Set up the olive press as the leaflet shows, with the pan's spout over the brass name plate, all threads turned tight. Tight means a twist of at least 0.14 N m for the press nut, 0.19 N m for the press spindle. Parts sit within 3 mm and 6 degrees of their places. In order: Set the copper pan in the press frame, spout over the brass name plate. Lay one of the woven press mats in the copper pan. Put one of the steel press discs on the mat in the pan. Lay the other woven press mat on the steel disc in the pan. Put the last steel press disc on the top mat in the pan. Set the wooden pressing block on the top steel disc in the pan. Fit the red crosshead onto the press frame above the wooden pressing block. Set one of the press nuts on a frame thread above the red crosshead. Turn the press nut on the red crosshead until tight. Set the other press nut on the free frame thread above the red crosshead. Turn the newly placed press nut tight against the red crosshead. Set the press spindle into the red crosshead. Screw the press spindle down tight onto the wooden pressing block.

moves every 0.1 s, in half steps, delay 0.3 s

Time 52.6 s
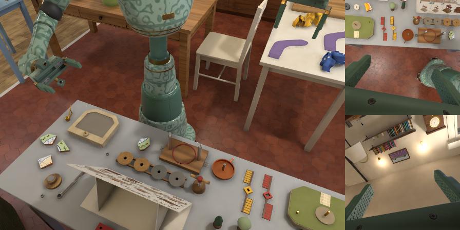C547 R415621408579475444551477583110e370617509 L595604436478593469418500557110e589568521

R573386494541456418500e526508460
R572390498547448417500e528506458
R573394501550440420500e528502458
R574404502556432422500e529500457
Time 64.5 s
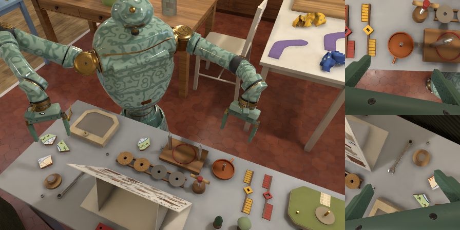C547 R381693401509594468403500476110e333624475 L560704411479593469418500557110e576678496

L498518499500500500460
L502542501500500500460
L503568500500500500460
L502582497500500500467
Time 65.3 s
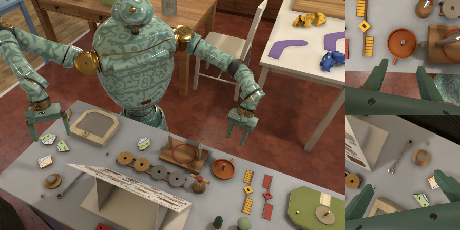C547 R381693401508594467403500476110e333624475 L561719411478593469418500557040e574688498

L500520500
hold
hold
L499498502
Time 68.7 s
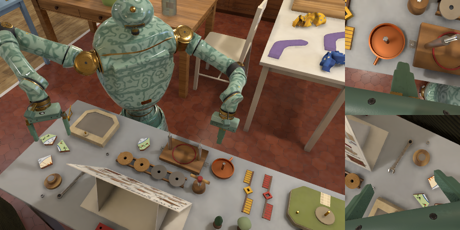C547 R381693401508594467403500476110e333624475 L547724416485593466410501544000e575691502

L516508495500504500500
L531518489501510498500
L546526483503516500500
L554528479503518500500
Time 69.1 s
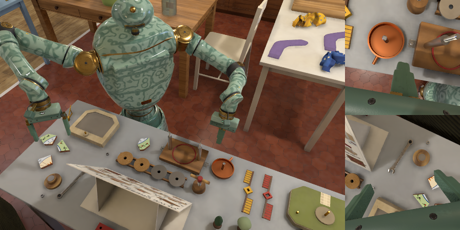C547 R381693401508594467403500476110e333624475 L547724416484593467410500544019e575691502

L546524483503514500500
L534516489501510498500
L516508495
L506502499
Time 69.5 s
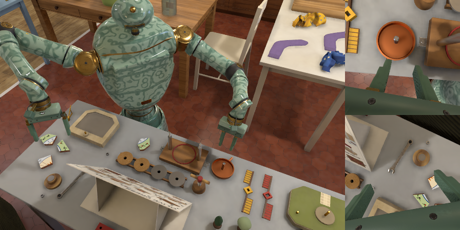C547 R381693401508594467403500476110e333624475 L556729413481594471415499553040e573692500

hold
hold
L488504483
L477510464
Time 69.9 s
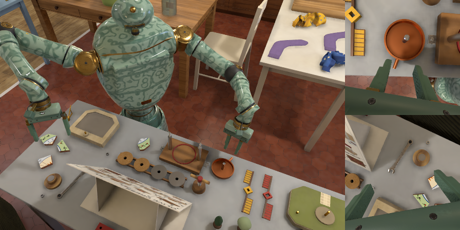C547 R381693401508594467403500476110e333624475 L561732411480594472418499557040e572692498

L470516454501500498500
L469522455
L476526466
L484528478
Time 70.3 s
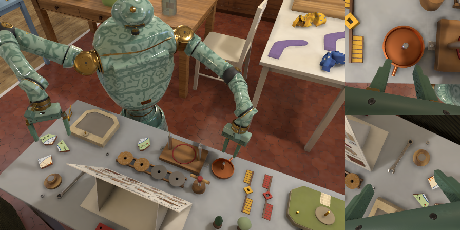C547 R381693401508594467403500476110e333624475 L557733406480594472418499557040e570692494

L490530487
L492528491
L496516495
hold
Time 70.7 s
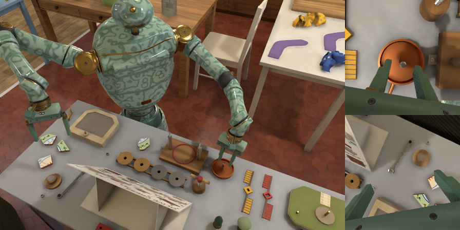C547 R381693401508594467403500476110e333624475 L553739399481594473418499557040e564694487

hold
hold
hold
hold
L500500503500500500460
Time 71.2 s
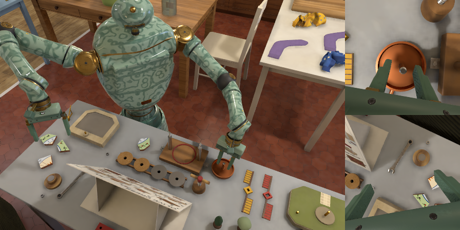C547 R381693401508594467403500476110e333624475 L552742398481594473418500557040e562695486

hold
hold
L500498500
hold
hold
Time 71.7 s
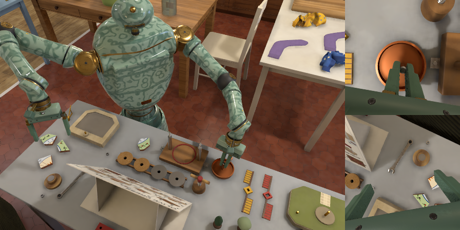C547 R381693401508594467403500476110e333624475 L552742399481594473418500557011e562695486

L500486500
L499466502
L497446513498496499500
L492434537500492500500
L486434560500490500500
L481444576499490502500
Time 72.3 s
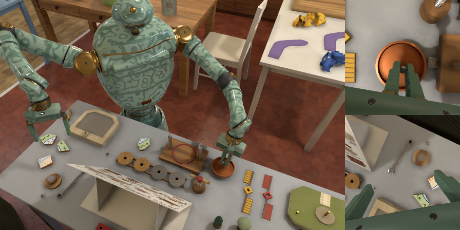C547 R381693401508594467403500476110e333624475 L552736399482594472417500556011e564693487

L471460586500488503500
L460470588502486501500
L445482581502486501500
L431492573502486501500
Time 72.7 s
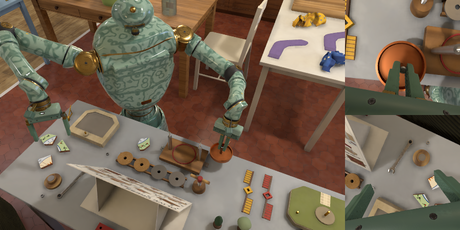C547 R381693401508594467403500476110e333624475 L549726412484594470413501550011e571691496

L419504559502486501500
L411512540502486501500
L411520517502486501500
L417524493502486501500
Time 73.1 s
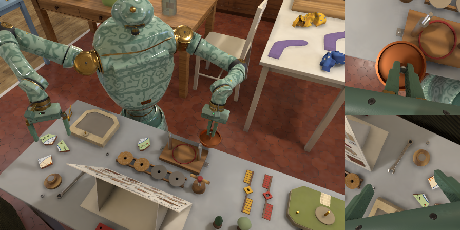C547 R381693401508594467403500476110e333624475 L537723428487594469408501540011e578689507

L432522480500488503500
L453516479499492502500e470520461
L474508485
hold
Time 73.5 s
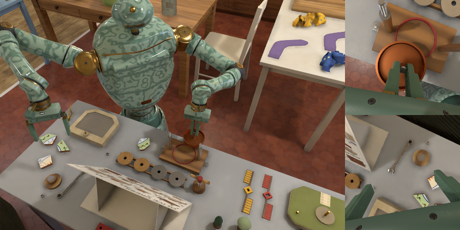C547 R381693401508594467403500476110e333624475 L519728430490594468405500530011e574691500

L498498499500500500500
hold
hold
L494502485
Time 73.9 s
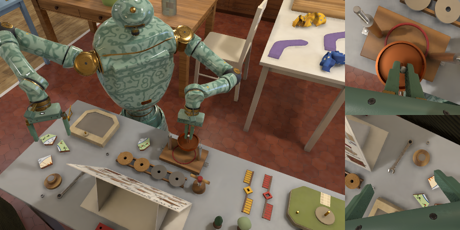C547 R381693401508594467403500476110e334624475 L514729427491594468404500527011e570694495

L485504468
L478508457
L479508456
L486510469
L492512484
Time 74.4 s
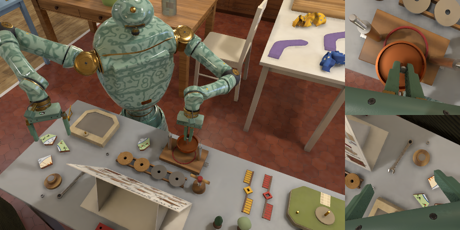C547 R381693401508594467403500476110e333625475 L513730424491594468404500527011e567694492

L496514495
L498514499
L500514500
L499512502
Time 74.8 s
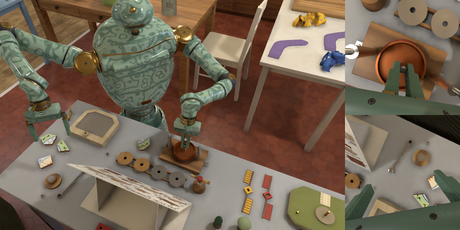C547 R381693401508594467403500476110e334625475 L509734417491594468404500528011e562697487

L499506502
hold
L502500501
hold
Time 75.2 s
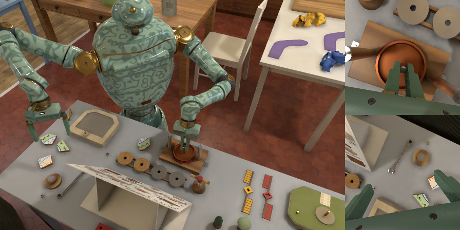C547 R381693401508594467403500476110e333625475 L509737417491594468404500528011e562698487

L502500501500502500519
hold
L500500500500500500500
hold
hold
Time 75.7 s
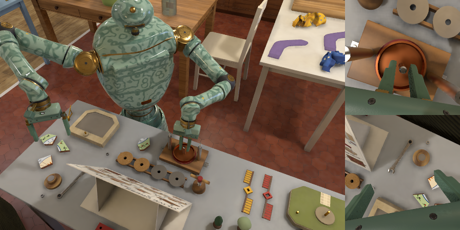C547 R381693401508594467403500476110e333625475 L509737417490594468404500528030e562698488

hold
hold
hold
L499498502
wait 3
R513508500500492500478 L503476510
R528518499500484500500 L511454521500498500500
R546526500502476501500 L539450535500486500500
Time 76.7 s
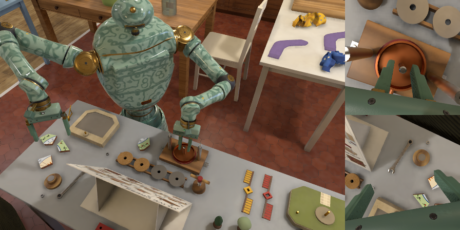C547 R381693401508594467403500476110e333625475 L509737417490594468404500528030e562698488

R557532499502468501500 L566456549500474500500
R564536499503464500500 L584460558500468500500
R563538501503464500500 L589464562500466500500e553468572
R563536504502464501500 L590464560500464500500e548468575
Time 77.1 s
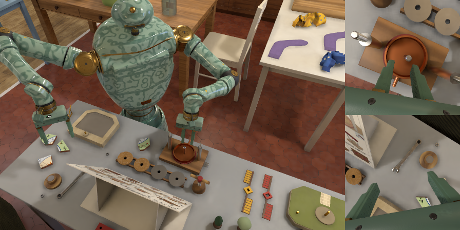C547 R390698401513595470409500459088e333629466 L517727423494594467402500519030e569692493

R563534506502464501500 L592466561503464500500e544464577
R563534511502464501500 L592466561503464500500
R560534514502464501500 L589466562500464500500
R552528515502470501500e511574447 L578468556500468500500
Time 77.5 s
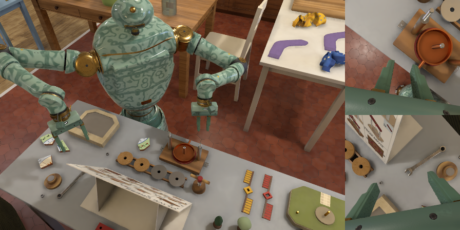C547 R402705401519595476421500439088e332636455 L533721434501594466400500496030e578687505

R541522512500476500500e519520462 L569472548500472500500
R541522512500476500500e527464468 L568476546501474498500
R547528514500470503500e543446458 L576472552501470498500
R553538516500466503500e555450449 L584468558500466500500
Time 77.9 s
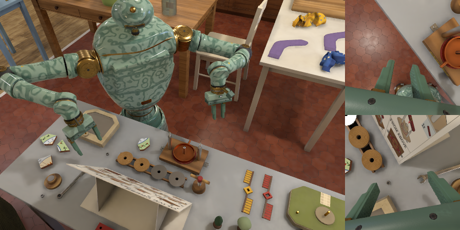C547 R413712403523596482438500422088e334652442 L551714446509594467404500473030e585679522

R558552520502464501500 L586466559502466501500
R561564522500464500500 L578470556502470501500
R558570523500464500500 L559476541500476500500
R550566521500468500500 L539486528500484500500
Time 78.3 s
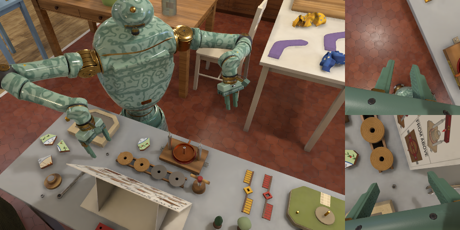C547 R426721407524596489460500408088e347641430 L570707459517594471414500449030e587671540

R536552515500476500500 L519492515501492498500
R523534510500484500500
R511516506
hold
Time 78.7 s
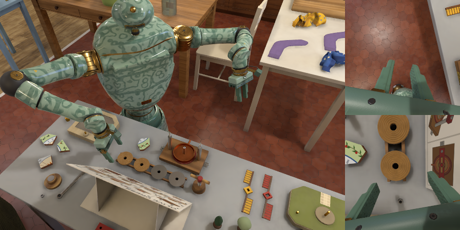C547 R436734411525597495480500402088e360640419 L579704465521594473421500439030e586668548

hold
hold
L500500500
hold
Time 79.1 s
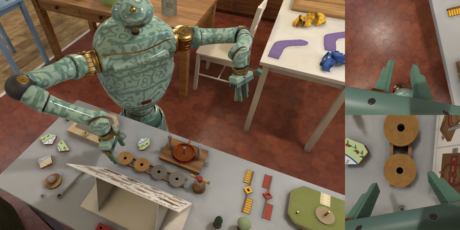C547 R438737412525597496485500401088e365641416 L579704465521594473421500438030e586668548

R497498500 L500500500
L500500500
hold
R500498500
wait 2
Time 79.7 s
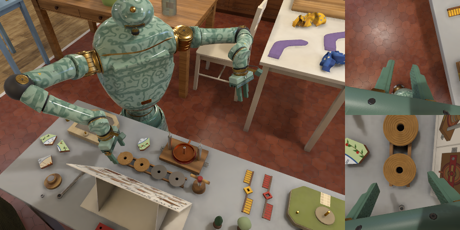C547 R438737412525597496485500401088e364641416 L579704465521594474421501438030e586668548

R506508502
R515520504500498500500
R519528502
R519532502
R514530501500500497500
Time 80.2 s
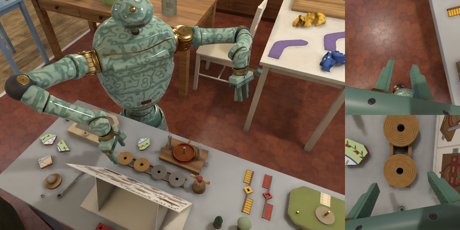C547 R438738412525597496484500401088e365641416 L579704465521594474421501438030e586668548

R509524502
R504516501e502516494
Re502508497
hold
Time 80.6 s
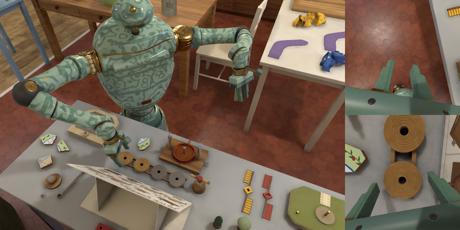C547 R442745412526596497485501401088e372645412 L580704465521594474421501438030e586668548

hold
R499498502500500500474
hold
hold
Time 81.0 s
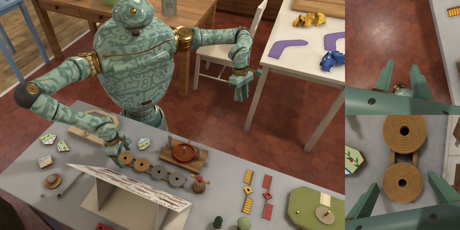C547 R443746412526596497485500401088e372647411 L580704465521594474421501438030e586669547

hold
hold
R500486500
R500464500500500500494
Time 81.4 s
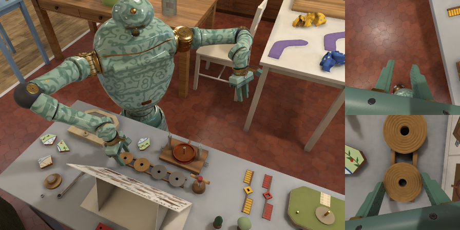C547 R443746412526596497485501401066e372646411 L580704465521594474421501438030e586668548

R502438504e481464518
R504416508e478454526
R506404512e484444531
R509402517e484444533
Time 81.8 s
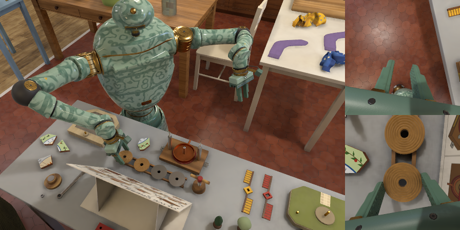C547 R443741412526596496485500401066e371644412 L580704465521594474421501438030e586669548

R511402519e486446535
R508408519e487454533
R508424516
R507446511
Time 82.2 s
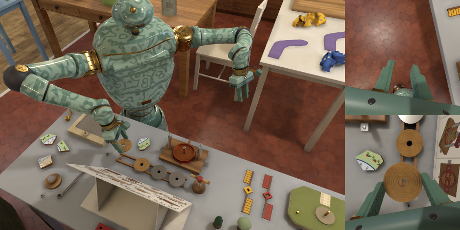C547 R444718415526596496485500401066e366630420 L580704465521594474421500438030e586668548

R505468506
R500486503
hold
hold
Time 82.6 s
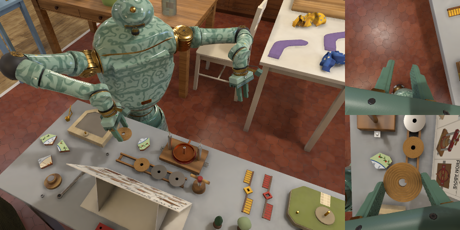C547 R445706418526597496485500401066e365624425 L580704465521594474421501438030e586668548

hold
hold
R492496497500502500500
R483494489500506500500
R474490482500510500500
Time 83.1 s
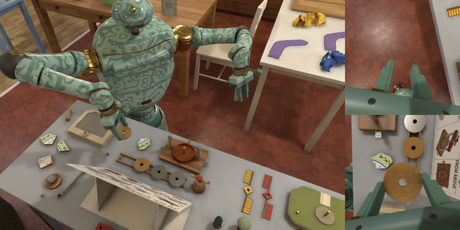C547 R445706418526597496485500401066e364624425 L579704465521594474421501438030e586668548

R463486476500512500500
R455482473500514500500e458506528
R448480472500516500500e455504536
R442480473499518502500e453510537
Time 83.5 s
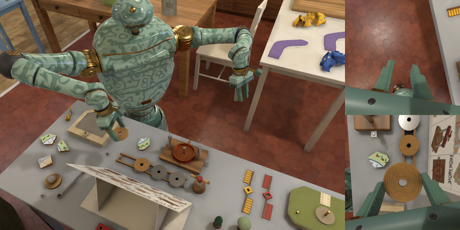C547 R441704415526596495480500402066e361625427 L579704465521594474421500438030e586668548

R440482476499520502500e452516539
R438484479500520503500e452518539
R437486484500520503500e455522538
R440490489500518503500e456528537
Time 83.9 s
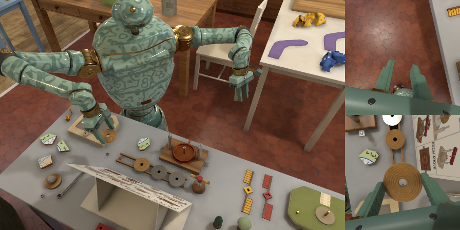C547 R430700409526596492469500405066e350628434 L579704465521594474421500438030e586668548

R444496497500516500500e459536536
R450502502500512500500e461550530
R463506509500506503500e467580510
R481510511e477608487
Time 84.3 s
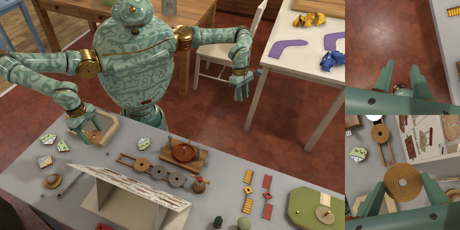C547 R417698406524596489456500410066e340634442 L579704465521594473421500438030e586668548

R495512509500496503500e493604477
R503510510499494502500e503578477
R508506509499492502500
R513504510500490500500e510534480
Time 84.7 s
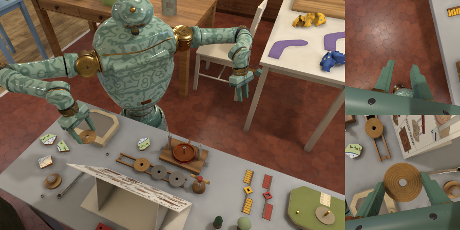C547 R411699407524596488453500412066e333651445 L579704465521594473421500438030e586668548

R515506509502486501500e512522479
R521504509500484500500e514518478
R525500510500482500500e513516477
R525500510500482500500e516510477
